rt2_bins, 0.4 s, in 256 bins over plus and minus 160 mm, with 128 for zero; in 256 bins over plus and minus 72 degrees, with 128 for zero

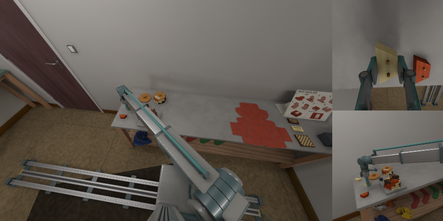R 641 623 59, 0 0 -100, -100 1 0, 32. Base. Camera 28 180 899, 60 8 -80, 14 -99 0

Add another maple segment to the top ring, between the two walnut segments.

0 113 47 156 128 127 195 255 128 128 128
